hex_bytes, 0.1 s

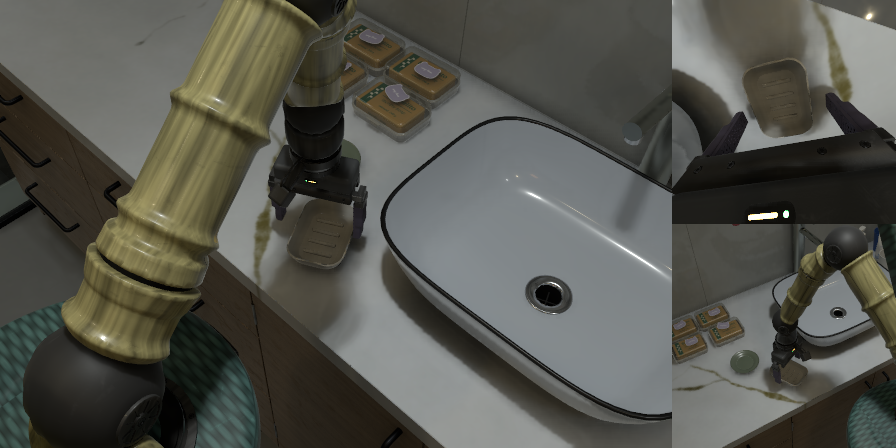R -36 829 696, 0 100 -1, -95 0 30, 110. Camera 880, -1 77 64, 100 1 0

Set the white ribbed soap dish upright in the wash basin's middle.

7F67F0861800800800000
